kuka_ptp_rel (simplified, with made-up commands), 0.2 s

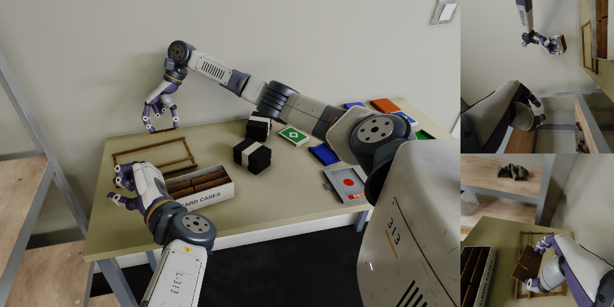R joints 55 64 -20 49 84 -89 -13, 547 -600 148, -15 42 -89, 98 -3 -18, 62, tips 14 9 124, 24 84 126, 7 87 125, -10 43 56, -22 42 51. L joints 102 2 -110 99 -11 -48 57, 564 -235 250, 92 -26 -29, 15 92 -37, 7, tips 15 -31 125, 15 -62 125, 7 -44 74, -10 -40 66, -21 -39 60. Torso joints 682. Base. Camera 334 189 671, 1 -78 -63, -100 1 -3

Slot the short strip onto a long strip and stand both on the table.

R: PTP_REL {A1 -0.22, A2 0.07, A3 0.82, A4 1.48, A5 1.49, A6 -1.90, A7 9.06}
R: GRIP(46.6)
L: PTP_REL {A1 0.31, A2 -0.19, A3 -0.70, A4 -0.17, A5 -4.24, A6 1.24, A7 0.54}
L: GRIP(7.4)
